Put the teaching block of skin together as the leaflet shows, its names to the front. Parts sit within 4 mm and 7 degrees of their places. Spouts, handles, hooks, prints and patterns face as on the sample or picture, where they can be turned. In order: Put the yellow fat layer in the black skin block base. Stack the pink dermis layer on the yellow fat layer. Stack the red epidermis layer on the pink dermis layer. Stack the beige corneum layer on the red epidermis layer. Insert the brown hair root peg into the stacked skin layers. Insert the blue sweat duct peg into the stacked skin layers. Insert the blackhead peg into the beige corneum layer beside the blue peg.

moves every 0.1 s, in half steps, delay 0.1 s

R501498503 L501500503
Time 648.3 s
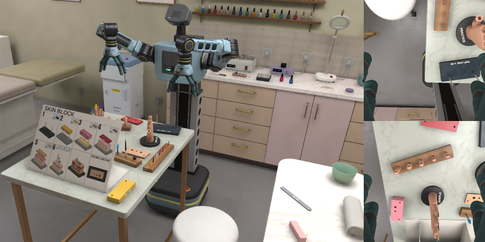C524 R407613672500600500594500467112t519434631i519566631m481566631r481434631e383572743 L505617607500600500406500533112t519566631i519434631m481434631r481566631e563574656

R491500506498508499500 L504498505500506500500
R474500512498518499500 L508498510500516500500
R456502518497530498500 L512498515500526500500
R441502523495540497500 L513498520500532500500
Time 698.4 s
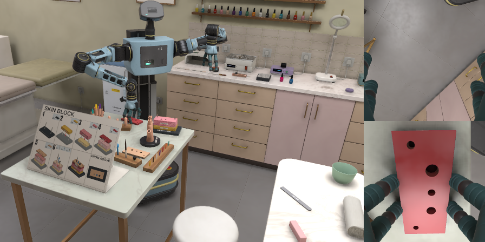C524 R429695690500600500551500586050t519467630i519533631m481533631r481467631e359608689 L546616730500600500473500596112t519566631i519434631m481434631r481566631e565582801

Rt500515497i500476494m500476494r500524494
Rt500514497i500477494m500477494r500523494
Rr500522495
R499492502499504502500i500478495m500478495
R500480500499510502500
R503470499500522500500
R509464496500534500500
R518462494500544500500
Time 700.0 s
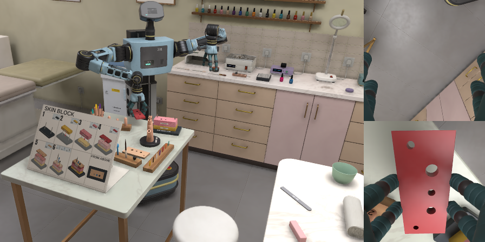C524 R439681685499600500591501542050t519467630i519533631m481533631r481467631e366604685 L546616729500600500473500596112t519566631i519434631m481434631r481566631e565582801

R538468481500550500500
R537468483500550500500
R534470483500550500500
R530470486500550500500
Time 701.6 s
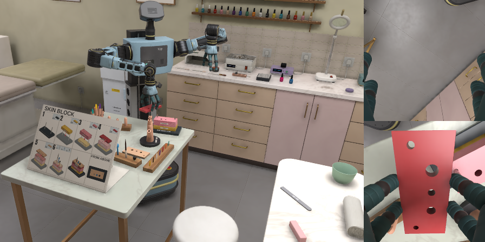C524 R459666674500600500575500434050t519467630i519533631m481533631r481467631e384598678 L546616730500600500473500596112t519566631i519434631m481434631r481566631e565582801

R536494484500550500500
R537496483498550499500
R539498482498550499500
R539500482498550499500
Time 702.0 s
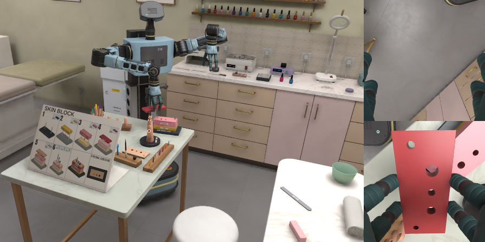C524 R466665670499600500550501413050t519467630i519533631m481533631r481467631e391598677 L546616730500600500473500596112t519566631i519434631m481434631r481566631e565582801

R541502483500550500500
R541502483500552500500e548498499
R542504481498552499500
R542506481498550499500
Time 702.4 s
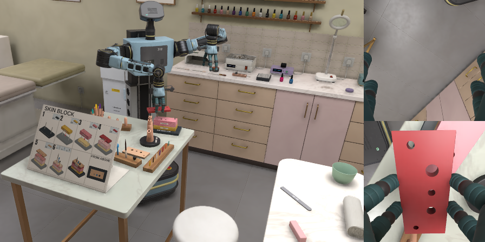C524 R472665668499600501527501404050t519467630i519533631m481533631r481467631e397598677 L546616730500600500473500596112t519566631i519434631m481434631r481566631e565582801

R541508483498550499500
R536510484499548497500
R529512487499548497500
R520510491498538499500
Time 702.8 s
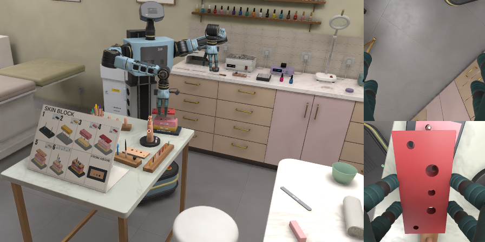C524 R479667665499600501498501400050t519467630i519533631m481533631r481467631e404599677 L546616730500600500473500596112t519566631i519434631m481434631r481566631e565582801

hold
R503502499
hold
hold
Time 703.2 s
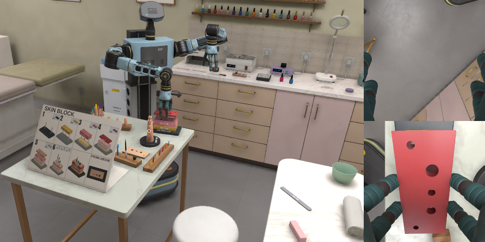C524 R482668663500600500481500402050t519467630i519533631m481533631r481467631e407600677 L546616730500600500473500596112t519566631i519434631m481434631r481566631e565582801

hold
R499500502
R499504502
R496508502
R496510502
R496512502
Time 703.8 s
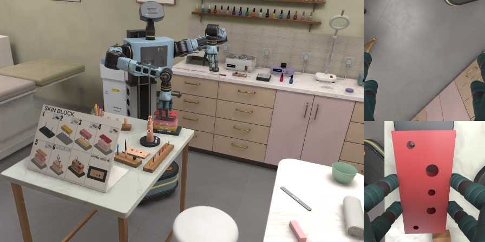C524 R482669663500600500481500402050t519467630i519533631m481533631r481467631e407600677 L546616730500600500473500596112t519566631i519434631m481434631r481566631e565582801

R497512501
R497512501
R499512502
R499512502
